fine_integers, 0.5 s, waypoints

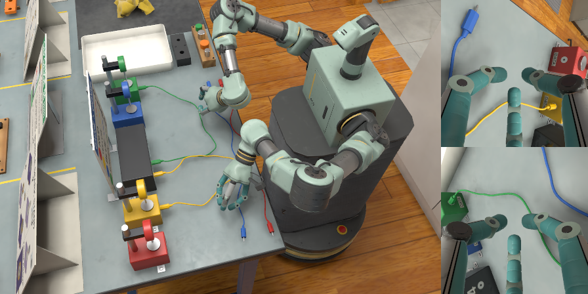R 474 -164 82, 35 -59 -73, -24 70 -68, 22, tips 0 -19 147, 17 9 147, -17 9 146. L 501 258 86, 50 48 -72, 41 60 69, 22, tips 0 19 147, 16 -10 147, -16 -10 147. Base. Camera 649 810 1216, -13 -55 -82, -97 24 0
47437,-16357,8221,-5227,26651,-10134,2194,0,-1878,14673,1678,917,14662,-1662,923,14630,50074,25833,8577,8395,24947,9465,2189,0,1873,14651,1650,-959,14667,-1635,-971,14702,0,0,0

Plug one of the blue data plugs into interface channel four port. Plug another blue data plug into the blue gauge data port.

42248,-25538,5583,-631,28943,-11644,2226,0,-1816,14641,1686,930,14661,-1664,935,14626,44947,28242,5843,4778,27505,11030,2291,0,1801,14655,1720,-1018,14693,-1616,-971,14701,-3,-5,0
